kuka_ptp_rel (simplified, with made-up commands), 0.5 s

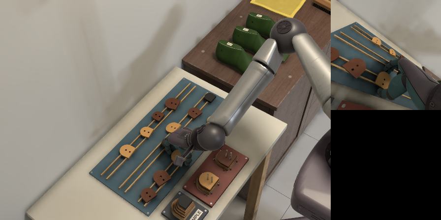R joints 31 88 63 112 39 -70 -73, 518 132 17, 2 0 -100, 99 -12 2, 54, tips 15 12 124, 24 81 125, 6 81 125, -10 41 66, -22 39 59. Torso joints 755. Base. Camera 29 710 1211, 42 -46 -78, -79 -61 -6

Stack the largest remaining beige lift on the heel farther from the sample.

PTP_REL {A1 0.04, A2 -0.05, A3 -0.02, A4 0.21, A5 -0.03, A6 -0.10, A7 0.13}
GRIP(32.4)
SET_thumb({thumb_x 0.2, thumb_y 5.4, thumb_z 0.0})
SET_index({index_x 0.1, index_y -4.6, index_z 0.1})
SET_middle({middle_x 0.0, middle_y -4.6, middle_z 0.0})
